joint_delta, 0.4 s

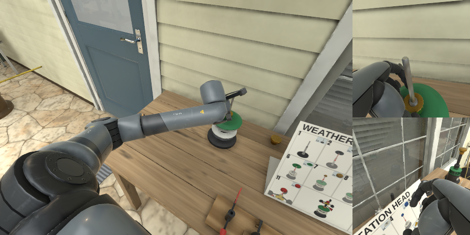R joints 23 68 -13 126 38 -89 115, 595 -324 1082, 46 33 -82, 48 -87 -9, 25, tips 17 18 108, 26 74 109, 6 44 75, -13 40 67. L joints 35 46 -40 103 25 -70 96, 672 172 924, 22 -42 -88, -82 -57 6, 28, tips 17 -16 108, 27 -77 110, 6 -44 75, -13 -40 66. Torso joints 645. Base. Head 36 44. Camera 116 48 1403, 58 42 -69, 58 -81 0

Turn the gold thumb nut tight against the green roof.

R501500500500501499500501t500500500i500500500m500500500r500500500 L567349463414329195824501t500500500i500500500m500500500r500500500 T499 B500500500
